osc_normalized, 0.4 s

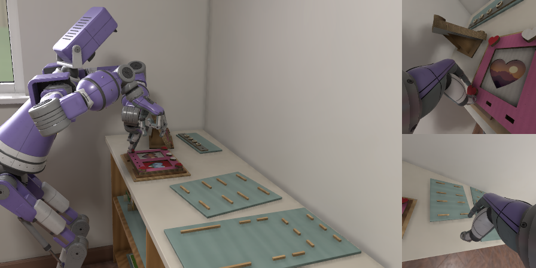R 401 -360 252, 0 0 -100, 94 -34 0, 27, tips 15 18 125, 15 76 126, 6 43 74, -10 40 66. L 354 70 49, -23 12 -97, -42 -91 -1, 17, tips 15 -24 125, 15 -69 126, 6 -44 73, -10 -40 64. Base. Camera 241 -1713 661, 23 93 -29, 97 -23 4

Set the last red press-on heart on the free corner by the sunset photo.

[0.000, 0.000, 0.000, 0.000, 0.000, 0.000, 0.43, 0.000, 0.000, 0.000, 0.000, 0.000, 0.000, 0.000, 0.000, 0.000, 0.000, 0.000, 0.000, -0.001, 0.001, -0.010, 0.000, 0.000, 0.000, 0.55, -0.002, 0.030, 0.005, 0.000, -0.030, 0.003, 0.000, 0.000, 0.000, 0.000, 0.000, 0.000, 0.000, 0.000, 0.000]
